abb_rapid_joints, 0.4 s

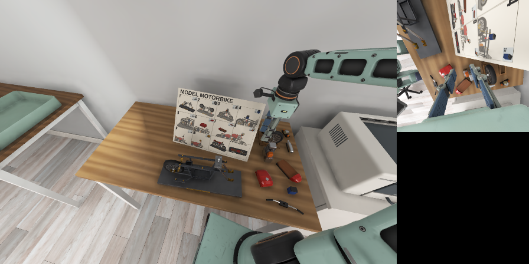R joints 52 35 79 108 -36 70 -62, 455 53 203, -2 0 -100, 98 20 -1, 42. Torso joints 296. Base. Camera -8 165 649, 60 25 -76, 38 -92 0
MoveAbsJ [52.1,34.9,79.1,108.0,-36.4,69.8,-62.2], vmax, fine, tool0;
g_MoveTo 41.9;
Set_torso [296.0];
Set_base [0.0,0.0,0.0];

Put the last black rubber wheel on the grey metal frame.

MoveAbsJ [44.3,46.5,68.3,92.1,-44.9,73.3,-68.7], vmax, fine, tool0;
Set_base [-0.1,-0.1,0.0];
